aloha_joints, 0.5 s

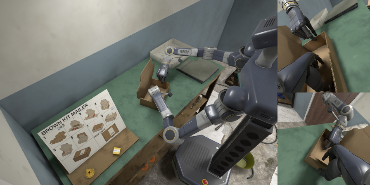R joints 27 68 -74 59 98 -80 -74, 541 -88 908, 0 0 -100, -15 99 0, 16, tips 15 25 124, 16 68 125, 7 44 63, -10 43 59, -22 41 53. L joints 37 50 -76 80 68 -62 -33, 514 61 847, 0 -1 -100, -42 91 -1, 44, tips 15 -6 124, 15 -85 125, 7 -44 73, -10 -40 65, -21 -39 58. Torso joints 595. Base. Camera 159 822 1840, 38 -56 -74, -83 -55 -1
[0.645, 0.875, -1.333, 1.399, 1.184, -1.075, -0.571, 0.45, 0.015, -0.006, 0.124, 0.015, -0.085, 0.125, 0.007, -0.044, 0.073, -0.010, -0.040, 0.065, -0.021, -0.039, 0.058, 0.480, 1.191, -1.294, 1.031, 1.718, -1.389, -1.283, 0.17, 0.015, 0.025, 0.124, 0.016, 0.068, 0.125, 0.007, 0.044, 0.063, -0.010, 0.043, 0.059, -0.022, 0.041, 0.053, 0.595, 0.000, 0.000, 0.000]

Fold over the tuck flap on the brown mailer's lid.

[0.647, 0.857, -1.344, 1.374, 1.179, -1.059, -0.595, 0.45, 0.015, -0.008, 0.125, 0.015, -0.086, 0.125, 0.007, -0.044, 0.073, -0.010, -0.040, 0.065, -0.021, -0.039, 0.058, 0.667, 1.148, -1.269, 1.268, 1.713, -1.240, -1.088, 0.20, 0.015, 0.023, 0.124, 0.015, 0.070, 0.125, 0.007, 0.043, 0.073, -0.010, 0.040, 0.064, -0.021, 0.039, 0.059, 0.593, 0.000, 0.000, 0.000]
